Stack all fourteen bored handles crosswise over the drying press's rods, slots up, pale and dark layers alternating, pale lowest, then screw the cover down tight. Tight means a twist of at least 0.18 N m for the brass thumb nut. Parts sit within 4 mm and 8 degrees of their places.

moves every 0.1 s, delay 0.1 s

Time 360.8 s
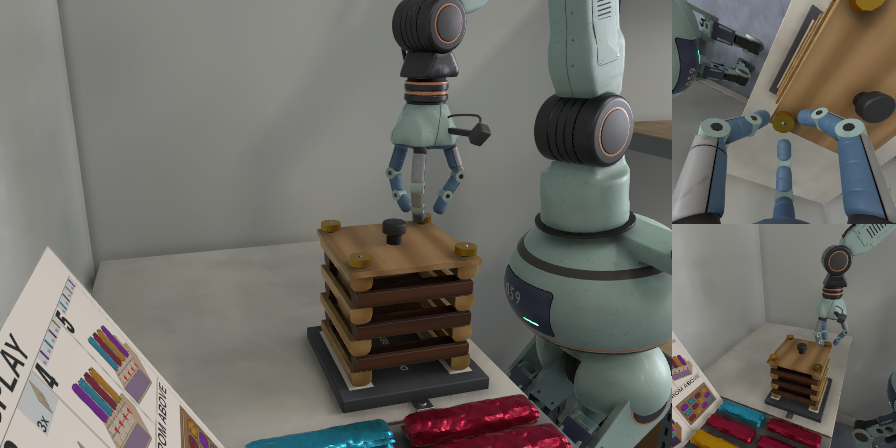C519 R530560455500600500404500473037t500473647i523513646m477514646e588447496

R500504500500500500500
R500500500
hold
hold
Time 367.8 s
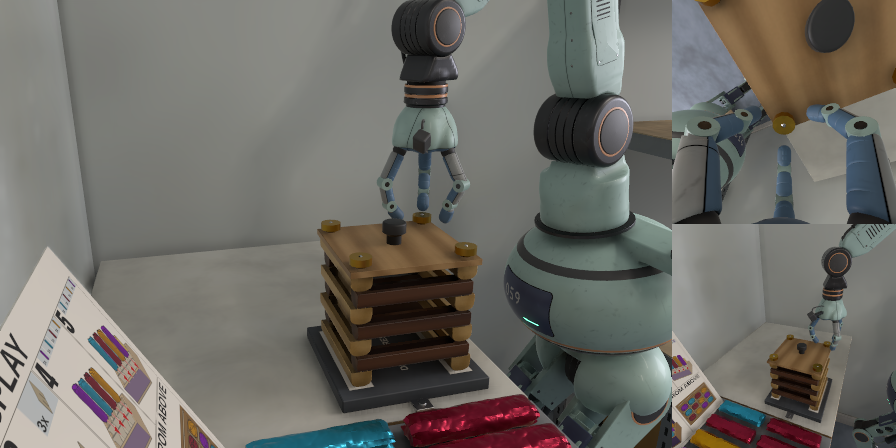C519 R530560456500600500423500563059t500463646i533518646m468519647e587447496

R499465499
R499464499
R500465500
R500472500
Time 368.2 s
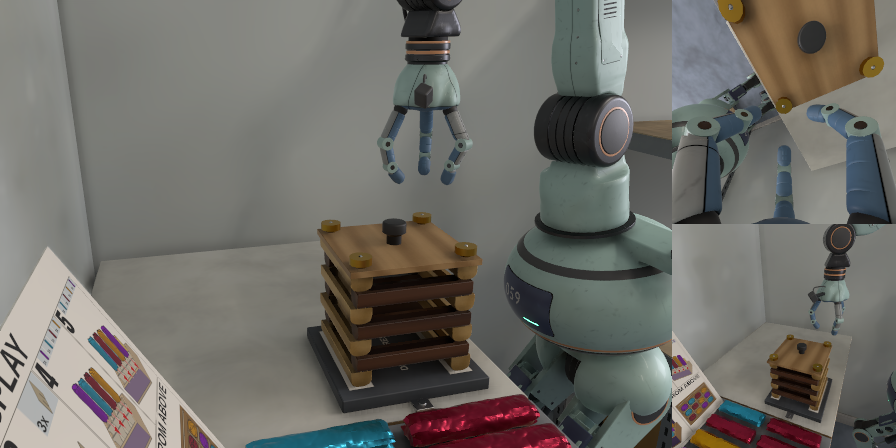C519 R530545456500600500423500563059t500463646i533518646m468519647e594446500

R500481500
R499491500
hold
hold
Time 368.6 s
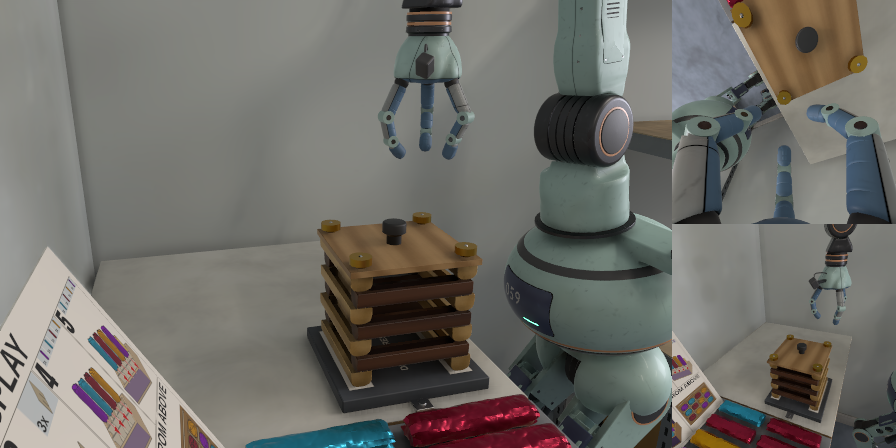C519 R530538456500600500423500563059t500463646i533518646m468519647e597446502

R500500500
hold
hold
hold
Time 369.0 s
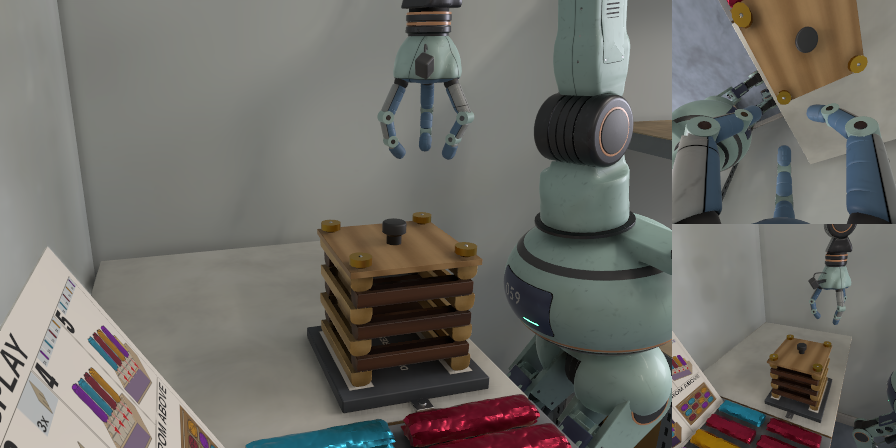C519 R530538456500600500423500563059t500463646i533518646m468519647e597446502

hold
hold
hold
hold
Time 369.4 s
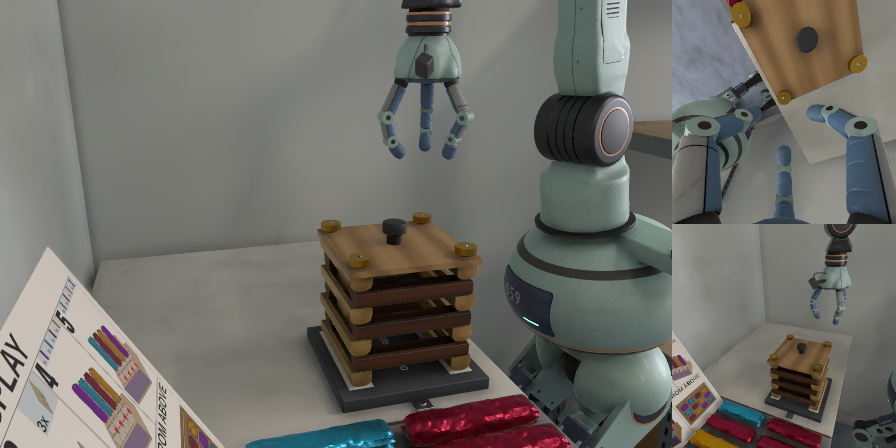C519 R530538456500600500423500563059t500463646i533518646m468519647e597446502

done
